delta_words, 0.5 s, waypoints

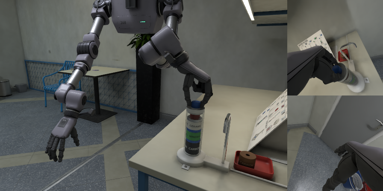R -314 440 688, 0 100 0, -33 0 -94, 96, tips 15 -12 123, 26 105 124, 5 106 125, -16 106 122, -40 102 103. L 173 192 586, 0 100 0, -99 0 13, 23, tips 15 -27 125, 22 -65 126, 5 -64 126, -11 -40 66, -27 -37 59. Base. Camera 1226, 0 28 96, 100 0 0

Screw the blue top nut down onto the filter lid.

R right 0 L down 1 cw 16 close 15t501487496i499505498m500505497r500500495l500500496 B500500500
